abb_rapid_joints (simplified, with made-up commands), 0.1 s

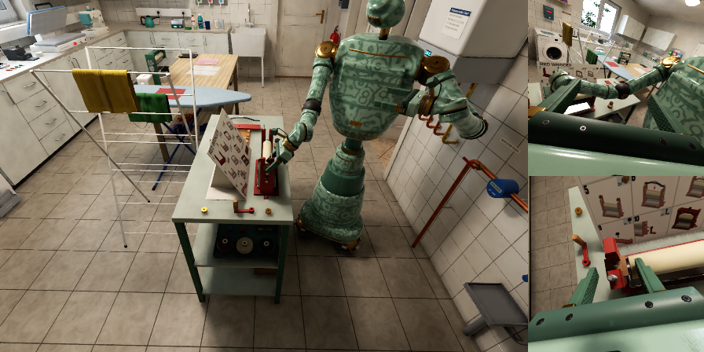R joints 50 -6 -11 55 4 -110 -74, 625 -251 177, 29 -54 -79, -88 -48 0, 60. L joints 58 41 -36 96 -67 86 -77, 438 103 494, -21 -98 -7, -97 20 9, 110. Torso joints 441. Base. Camera 1402 141 834, -68 -36 -64, -49 87 2
T_ROB_R: MoveAbsJ [49.7,-6.1,-11.5,55.4,4.0,-110.3,-73.7], v10, fine, tool0;
T_ROB_R: g_MoveTo 60.4;
T_ROB_L: MoveAbsJ [58.1,40.7,-35.6,95.6,-66.8,85.7,-77.1], v10, fine, tool0;
T_ROB_L: g_MoveTo 110.0;
Set_torso [441.4];
Set_base [0.0,0.0,0.0];

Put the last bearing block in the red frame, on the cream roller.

T_ROB_R: MoveAbsJ [49.7,-8.1,-9.3,61.0,4.4,-116.8,-74.2], v300, fine, tool0;
T_ROB_L: MoveAbsJ [58.1,40.7,-35.5,95.6,-66.7,85.7,-77.2], v10, fine, tool0;
Set_base [-0.1,-0.2,0.0];
